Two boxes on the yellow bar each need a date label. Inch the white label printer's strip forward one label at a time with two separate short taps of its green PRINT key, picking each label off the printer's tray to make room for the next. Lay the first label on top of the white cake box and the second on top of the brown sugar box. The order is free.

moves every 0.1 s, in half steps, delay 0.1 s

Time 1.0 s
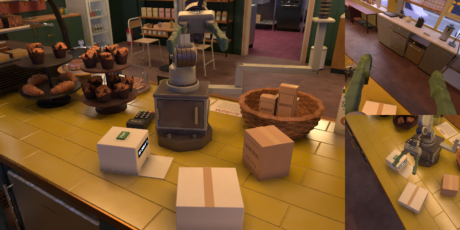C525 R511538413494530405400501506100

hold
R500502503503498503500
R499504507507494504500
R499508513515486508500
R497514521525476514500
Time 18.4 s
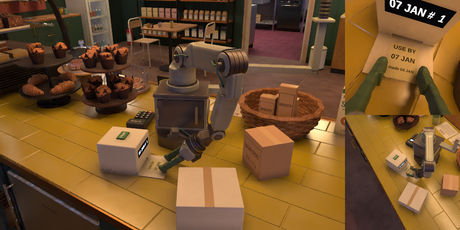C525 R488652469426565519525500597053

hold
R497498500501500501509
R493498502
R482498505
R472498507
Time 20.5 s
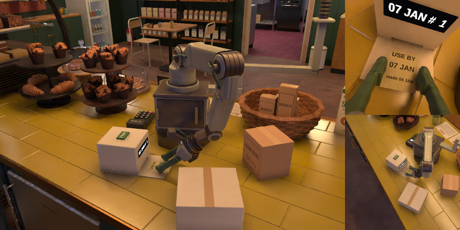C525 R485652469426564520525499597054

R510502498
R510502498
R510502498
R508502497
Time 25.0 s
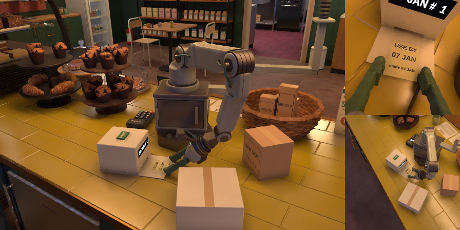C525 R492653468425564518524501597058

hold
hold
hold
R500500500500500500504
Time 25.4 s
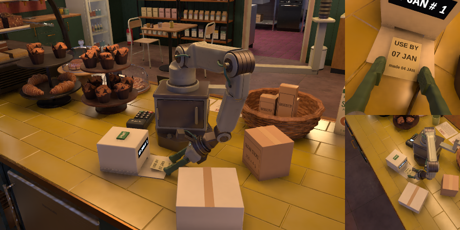C525 R492653468425564518524501597058

hold
hold
hold
R501502499
hold
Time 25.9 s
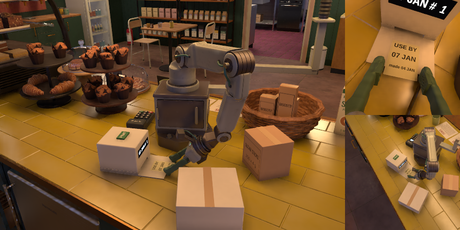C525 R492653468425564518524500597062

R500502500
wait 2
R500502500501500499500
hold
R500502500501500499500
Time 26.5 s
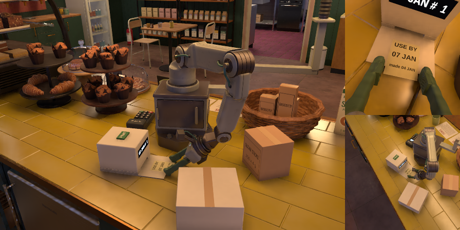C525 R492653468426564519524500597062

R500502500501500499496
hold
hold
hold
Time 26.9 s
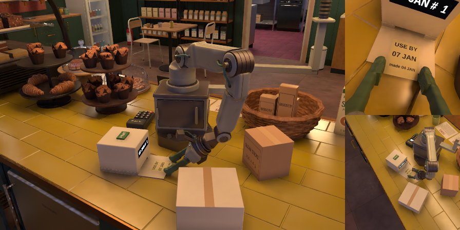C525 R492653467426564519524499597059

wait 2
R501484499503498500500
R505462497503496500500
R519436485500488500500
R532418470499478499500
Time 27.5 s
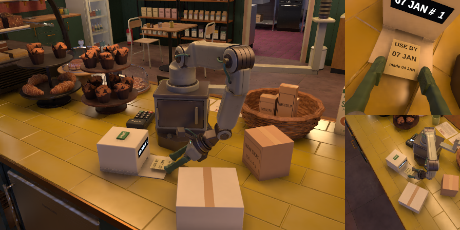C525 R493647467426564518522498598059

R544412456499470499500
R552418447499468499500
R557432433499466499500
R559448418499464499500
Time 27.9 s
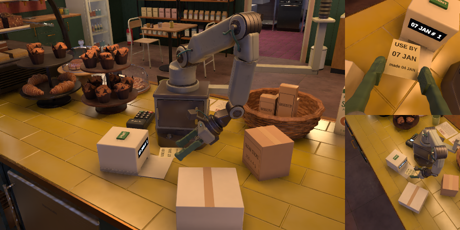C525 R503629457425566500500500600059

R559468408500462497500
R558484401500464497500
R556496400500466497500
R552506405501468496500
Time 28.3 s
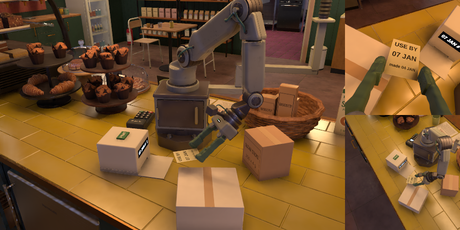C525 R516623437429568481474500596059

R543518421503472497500
R532526440503476497500
R519528466
R508526485499494499500
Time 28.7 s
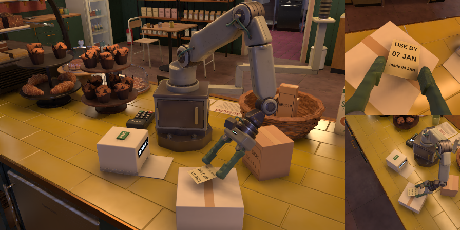C525 R524627421435570469456499590059

R503516497
hold
hold
hold
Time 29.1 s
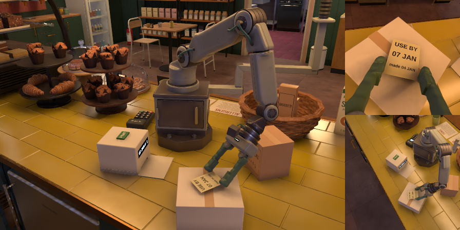C525 R525630420436569468455500589059

R499502499
R499504499
R499506499
R499506499
R499506499
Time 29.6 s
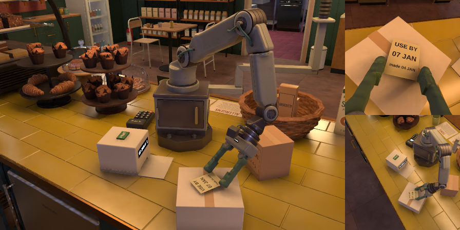C525 R524631420436570468455500589059

R500506500
hold
R500504500
R500500500
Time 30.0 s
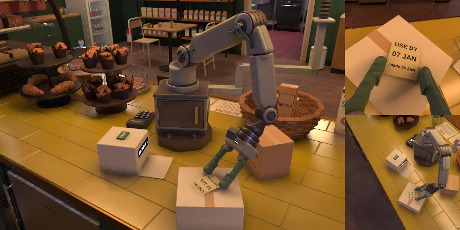C525 R524632420436570468455500589059

hold
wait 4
R500498500500500500518
hold
hold
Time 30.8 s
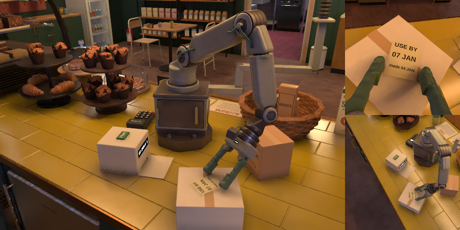C525 R524631420436570468455500589076

hold
hold
R499486501
R492472506500504500500
R470464522500512500500
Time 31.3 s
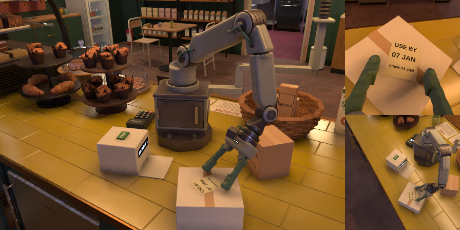C525 R524630420436570468455500589077

R447466539499522501500
R430472553499528501500
R420478560500530503460
R416482562502532504460
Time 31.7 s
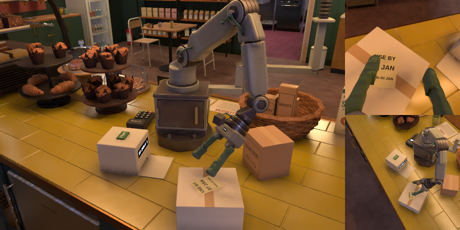C525 R512623430431569479470500596077

R416486562502532504460
R418488563500530503460
R416490565500530503460
R418490566502530504475
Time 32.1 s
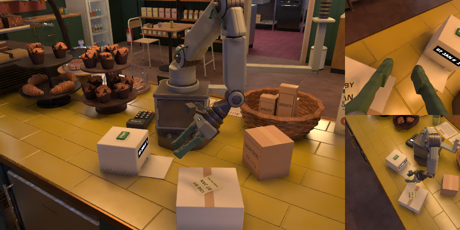C525 R494620443427568495493499600018

R419492565502530504500
R419492565502532504500
R418492566502532504500
R419494567500530503500
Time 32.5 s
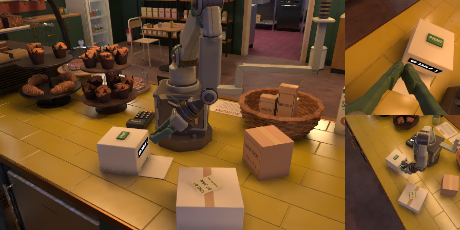C525 R476618458426566513516498599000

R421496566500530503500
R425500564502530504500
R430504561502530504500
R444512549500524503500
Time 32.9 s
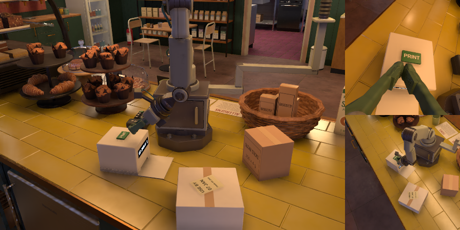C525 R459618472430565530538499592000

R458520535499518501500
R477522520499510501500
R492520506
R497512500
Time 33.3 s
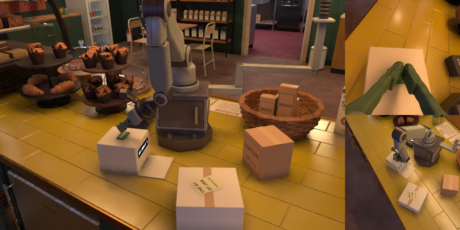C525 R452621479433564538549500587000

hold
hold
hold
R501502501
R501506501
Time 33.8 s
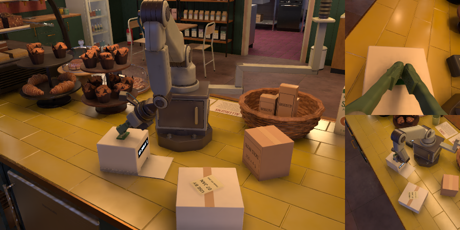C525 R451622479433564537549500587000

R500508500500502500500
R499508501
R500510503
R501510501
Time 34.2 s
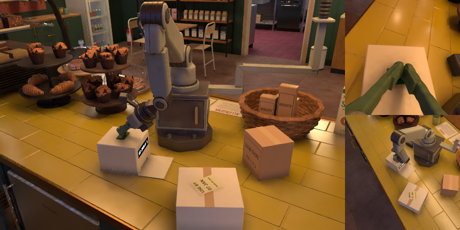C525 R451624479433564538549500587000

R500512500
R499512499
R500500500
hold
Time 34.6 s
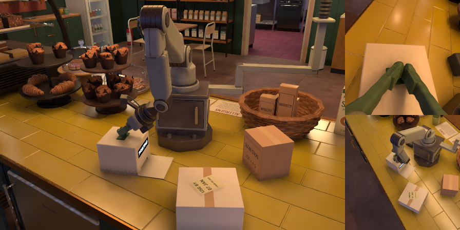C525 R451625479433564538549500587000

hold
hold
hold
hold
R499488499
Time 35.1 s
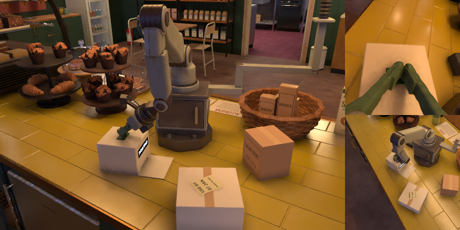C525 R451625479433564538549500587000

R501476499
R510476495500498500500
R522484490500494503540
R546492482499490504540
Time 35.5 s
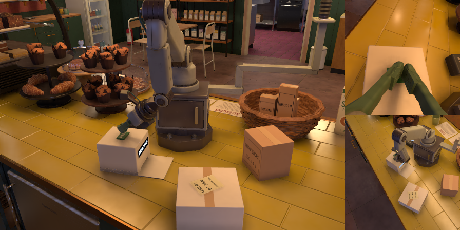C525 R454621478432564536547500588000

R569498473499486504540
R582512471499482501540
R582526474497480500536
R566544483499482499500
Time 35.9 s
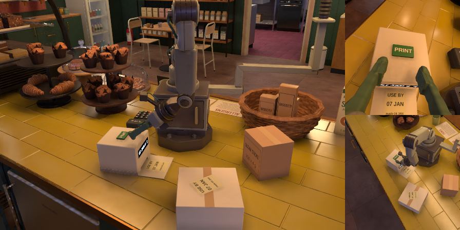C525 R468622473427563528538502593058

R546562490500486497500
R523580499501490496500
R506586505504492496500
R496578507504494496500
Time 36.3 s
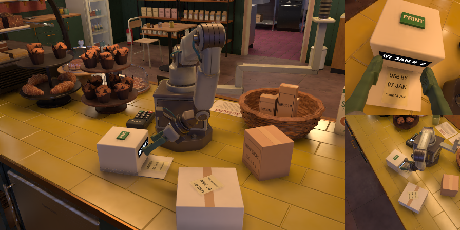C525 R476639472426563521527500596068

R492564506
R493544505
R499528501
R500514500
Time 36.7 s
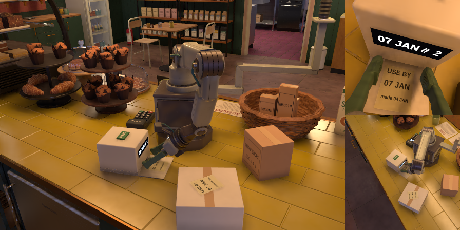C525 R475649473426564520526500596068

hold
R500500500500498500500
hold
hold
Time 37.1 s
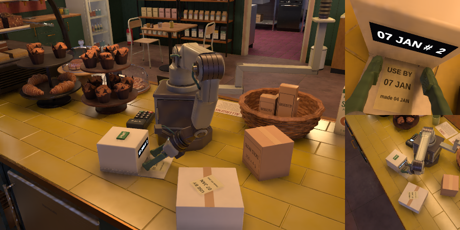C525 R475650473426564520525500597068

R500504497
R500508497
R500510497
R501508499
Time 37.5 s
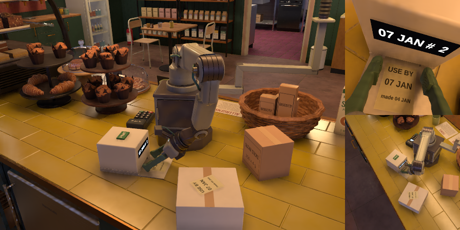C525 R475651472426564520525500597068

hold
hold
R500500500501498499486
hold
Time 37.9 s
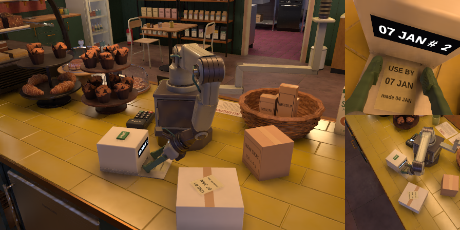C525 R475652472426564520525499597067

R501500501500500500500
hold
hold
R504500498
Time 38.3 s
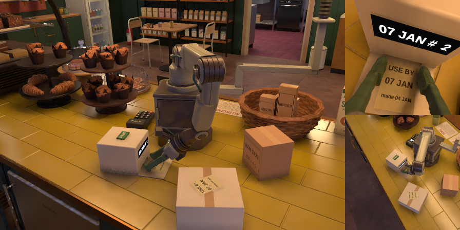C525 R475652472426564520525499597054

R508500497
R508500497
R510500498
R511500496
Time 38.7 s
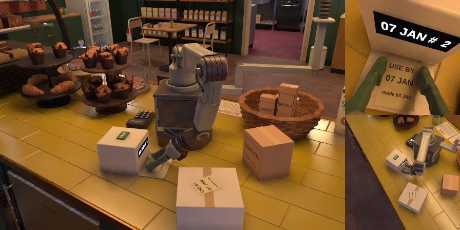C525 R477652472426564520525499597054

R511500496
R510500498
R510500498
R511500496
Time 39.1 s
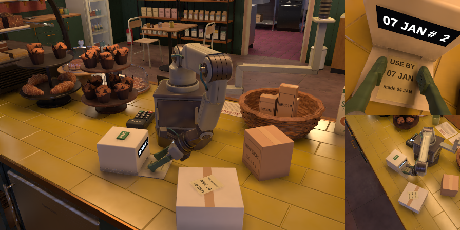C525 R479652471426564519525499597054

R511500496
R510500498
R510500498
R511500496
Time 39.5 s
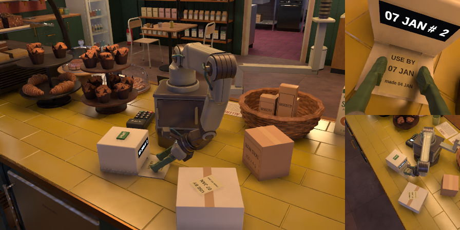C525 R481652470426564520525499597054

R510500498
hold
R501500499
hold
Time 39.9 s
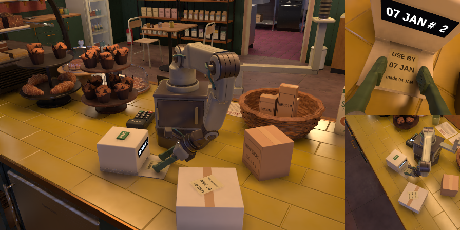C525 R483652470426564520525499597054

hold
R496498502500500500509
R489498504
R479498506
R469498508
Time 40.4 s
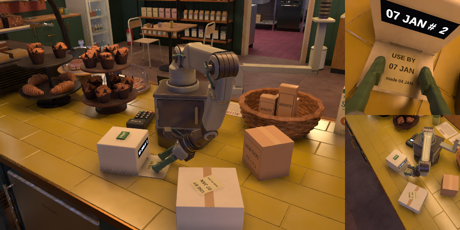C525 R481651470426564519525499597063

R469500508
R475502507
R486502504
R496502502
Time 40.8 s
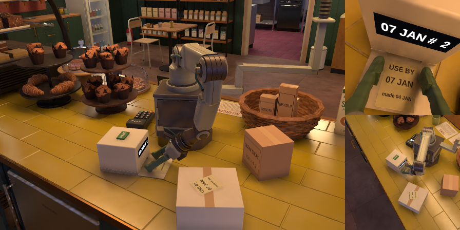C525 R475651472426564520525499597063

R499502501
hold
hold
R500500500500500500491
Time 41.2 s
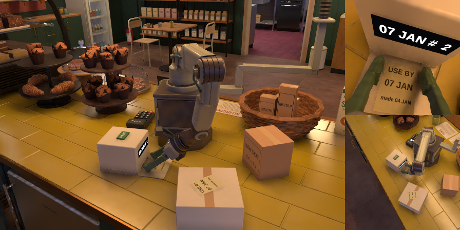C525 R475652472426564519525499597063

hold
R503502500
hold
hold
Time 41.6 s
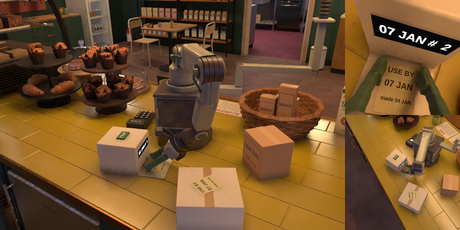C525 R475652472426564520525499597054

R503502497
R505502497
R508504497
R511504496
